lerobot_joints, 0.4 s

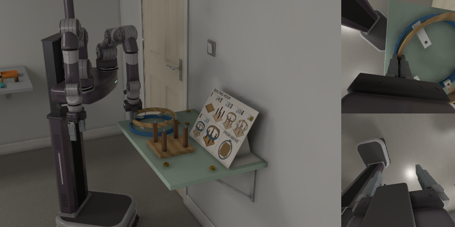R joints 75 1 53 120 3 7 -78, 117 -398 150, 0 0 -100, 0 -100 0, 94. L joints -45 48 16 114 -12 17 -1, 260 9 72, -13 21 -97, 85 53 0, 9. Torso joints 790. Base. Camera 941 -2072 972, -20 91 -37, 98 21 -1
{"right_j1.pos": 75.2, "right_j2.pos": 0.6, "right_j3.pos": 52.6, "right_j4.pos": 120.0, "right_j5.pos": 2.6, "right_j6.pos": 6.8, "right_j7.pos": -77.9, "right_grip.pos": 100, "left_j1.pos": -44.7, "left_j2.pos": 48.1, "left_j3.pos": 16.0, "left_j4.pos": 113.7, "left_j5.pos": -11.9, "left_j6.pos": 16.5, "left_j7.pos": -1.2, "left_grip.pos": 9, "t1.pos": 789.9, "forward.pos": 0.0, "left.pos": 0.0, "turn_left.pos": 0.0}

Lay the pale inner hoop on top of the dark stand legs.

{"right_j1.pos": 75.2, "right_j2.pos": 0.6, "right_j3.pos": 52.7, "right_j4.pos": 120.0, "right_j5.pos": 2.7, "right_j6.pos": 6.8, "right_j7.pos": -78.0, "right_grip.pos": 100, "left_j1.pos": -46.8, "left_j2.pos": 37.1, "left_j3.pos": 14.2, "left_j4.pos": 119.1, "left_j5.pos": -23.6, "left_j6.pos": 22.1, "left_j7.pos": -4.0, "left_grip.pos": 0, "t1.pos": 790.0, "forward.pos": -0.1, "left.pos": 0.2, "turn_left.pos": 0.0}
